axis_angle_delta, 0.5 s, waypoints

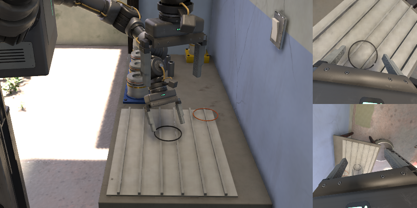R 417 -404 408, 0 0 -100, -97 -26 0, 110. L 499 -29 49, 18 -54 -82, -95 -32 0, 109. Base. Camera 257 -1056 700, 17 86 -47, 98 -18 2

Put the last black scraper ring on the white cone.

right position: 0.0 0.1 0.0
left position: 0.1 0.0 -2.8; rotation: -0.69 -0.71 0.09 0.2
base: 0.0 0.0 0.0
